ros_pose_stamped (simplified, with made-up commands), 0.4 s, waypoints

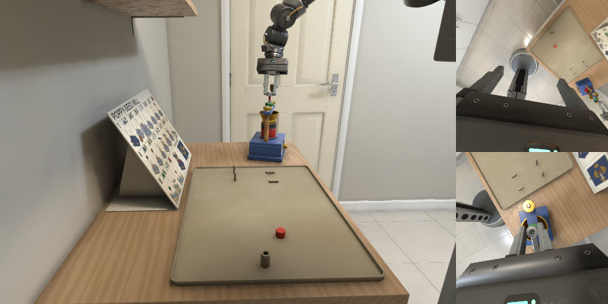R 171 -697 1109, 30 29 -91, 69 -72 0, 23. L 454 -50 1431, 0 0 -100, 0 -100 0, 110. Base. Camera 876 193 1275, -48 -81 -34, -86 51 -1
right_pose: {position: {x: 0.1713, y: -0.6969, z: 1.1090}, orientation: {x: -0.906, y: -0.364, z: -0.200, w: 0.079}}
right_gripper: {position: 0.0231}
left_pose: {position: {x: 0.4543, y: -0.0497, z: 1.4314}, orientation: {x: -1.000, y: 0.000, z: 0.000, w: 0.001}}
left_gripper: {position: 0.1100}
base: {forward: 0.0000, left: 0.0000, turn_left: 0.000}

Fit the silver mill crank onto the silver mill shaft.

right_pose: {position: {x: 0.1716, y: -0.6966, z: 1.1044}, orientation: {x: -0.906, y: -0.364, z: -0.199, w: 0.079}}
right_gripper: {position: 0.0109}
left_pose: {position: {x: 0.4545, y: -0.0492, z: 1.4314}, orientation: {x: -1.000, y: 0.000, z: 0.000, w: 0.001}}
base: {forward: -0.0002, left: 0.0000, turn_left: 0.000}
